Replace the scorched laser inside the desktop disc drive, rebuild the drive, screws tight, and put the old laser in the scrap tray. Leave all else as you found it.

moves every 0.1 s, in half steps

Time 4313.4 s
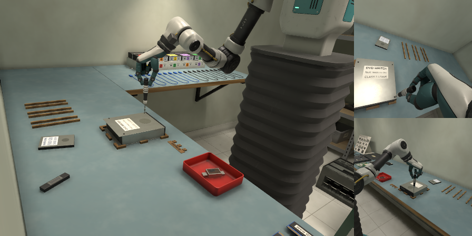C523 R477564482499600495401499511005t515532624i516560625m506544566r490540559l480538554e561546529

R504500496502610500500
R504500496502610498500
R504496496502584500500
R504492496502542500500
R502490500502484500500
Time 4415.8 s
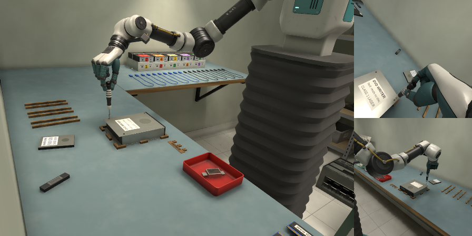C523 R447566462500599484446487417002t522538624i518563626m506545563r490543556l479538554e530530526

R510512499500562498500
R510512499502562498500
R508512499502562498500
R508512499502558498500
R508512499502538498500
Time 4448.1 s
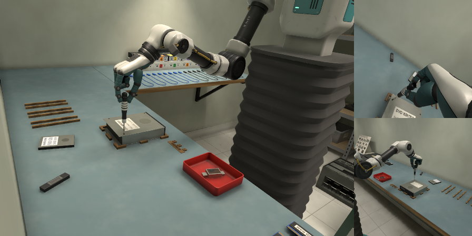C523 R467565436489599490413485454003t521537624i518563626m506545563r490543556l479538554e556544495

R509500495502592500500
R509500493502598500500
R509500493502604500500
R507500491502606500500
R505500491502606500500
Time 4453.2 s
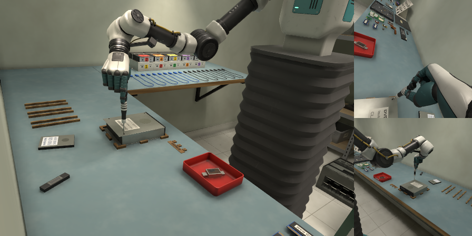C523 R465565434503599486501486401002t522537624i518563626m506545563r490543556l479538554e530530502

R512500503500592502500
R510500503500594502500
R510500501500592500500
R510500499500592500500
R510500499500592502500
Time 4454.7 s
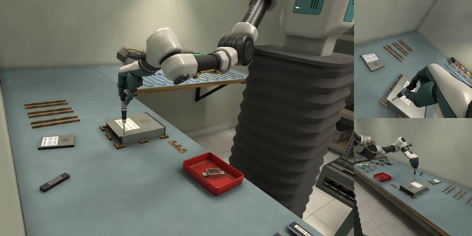C523 R468565433488599509437485577002t522537624i518563626m506545563r490543556l479538554e550524463

R504496498500548498500
R504492500500526498500
R504490500500494500500
R504490502500464500500
R506490505500446500500
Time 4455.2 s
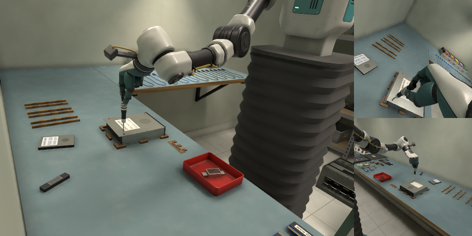C523 R468565433490599510445486583003t522537624i518563626m506545563r490543556l479538554e548520461

R505490507500438500500
R503492506500426500500
R499494506500412502500
R497496508500402502500
R497494508500394502500
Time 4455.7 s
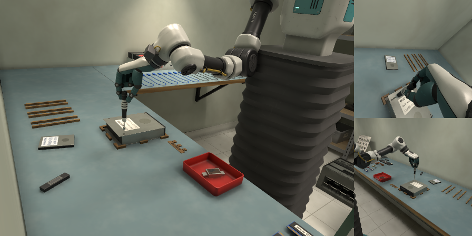C523 R468564435486599501404486525003t522537624i518563626m506545563r490543556l479538554e561538475

R497494506500398502500
R496494504500402502500
R496494502500408500500
R496494502500410500500
R496496500500410500500
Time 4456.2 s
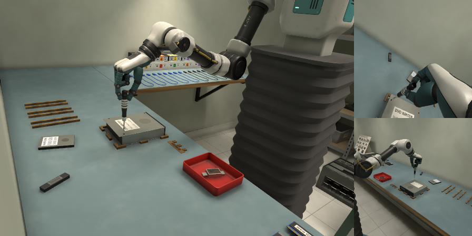C523 R467563435489599490419486443003t522537624i518563626m506545563r490543556l479538554e554543495

R496494498500412498500
R494494497498410498500
R494496497498406498500
R494496497500404498500
R496492496500408498500
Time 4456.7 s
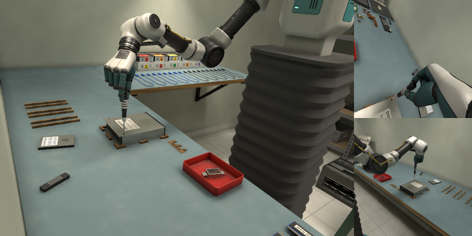C523 R465564435500599486488486402003t522537624i518563626m506545563r490543556l479538554e533533504

R499492494500422498500
R501492494498438498500
R500494496500444498500
R502492498500454500500
R504492498500474500500
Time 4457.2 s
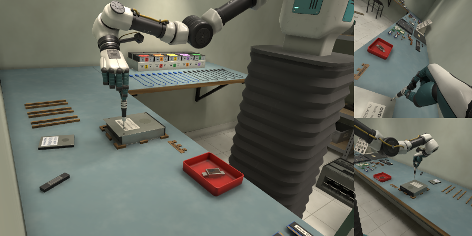C523 R464563433509599488543486411003t522537624i518563626m506545563r490543556l479538554e519515490

hold
hold
hold
R504504500
R502510500500500502500
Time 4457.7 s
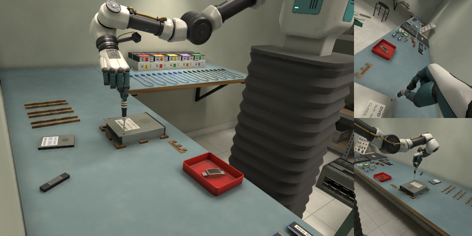C523 R465563434509599489546486413003t522537624i518563626m506545563r490543556l479538554e519513489

R502510500
R502506500
hold
hold
R506500503500518500500
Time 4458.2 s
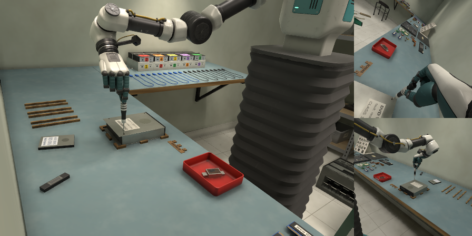C523 R464565433509599488547486413003t522537624i518563626m506545563r490543556l479538554e519512488

R506500503500536500500
R505498507500546500500
R506498505500548500500
R506500505500560500500
R508500503500576500500
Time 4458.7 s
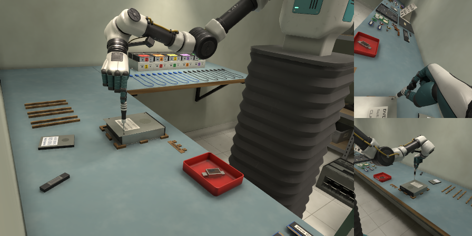C523 R464565434504599486508486401002t522537624i518563626m506545563r490543556l479538554e528528501

R511500505500590500500
R514500504500594500500
R512498501500594502500
R510498499500592502500
R508500499500590502500
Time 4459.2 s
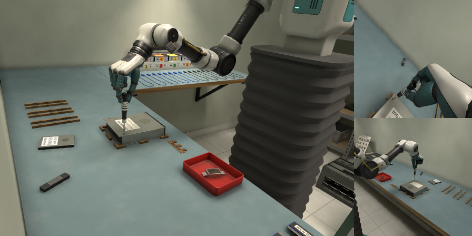C523 R466565435493599488433486427003t522537624i518563626m506545563r490543556l479538554e549542501

R508500499500592500500
R510500497500592500500
R509500495502594500500
R509500495502600500500
R509500493502606500500
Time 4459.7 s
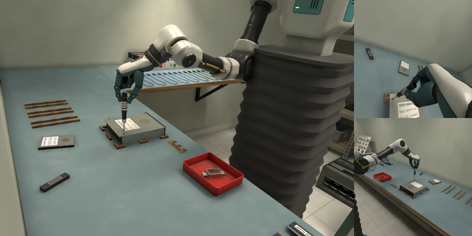C523 R468565435486599497401487501003t522537624i518563626m506545563r490543556l479538554e562541481

R507500491502606500500
R505500489502602500500
R503500492502588500500
R503500494502572500500
R502500496502560500500
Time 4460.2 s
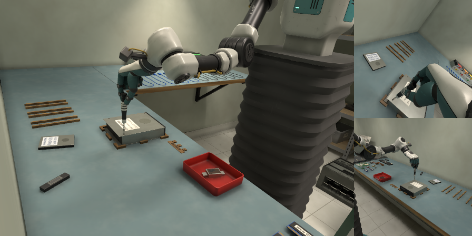C523 R468565433488599508434486574002t522537624i518563626m506545563r490543556l479538554e551525464

R502500496500558500500
R504496500500542500500
R504492502
R504490502500488498500
R504490502500462500500
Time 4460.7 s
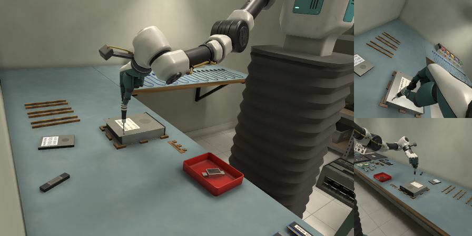C523 R468565433491599511454486588003t522537624i518563626m506545563r490543556l479538554e545516459

R506492505500446500500
R505492507500440500500
R501492506500428502500
R499494506500414502500
R499496508500402500500
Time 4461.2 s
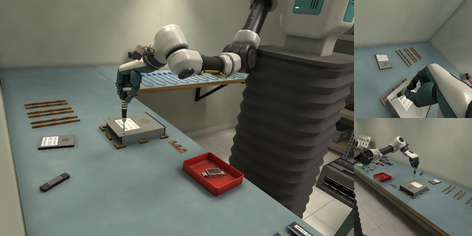C523 R468564434487599504412486546003t522537624i518563626m506545563r490543556l479538554e558534471

R497494508500396500500
R497494508500396502500
R496494504500402502500
R496494502500406502500
R496494500500410500500
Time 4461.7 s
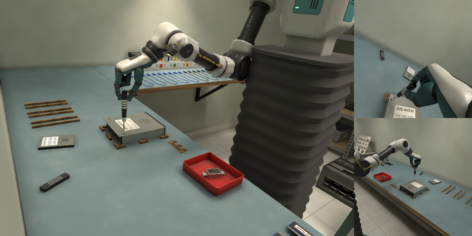C523 R467563436488599492410486459003t522537624i518563626m506545563r490543556l479538554e558543491

R496496500500412500500
R494494497498412500500
R494494497498408498500
R494494497500406498500
R494494497500402498500
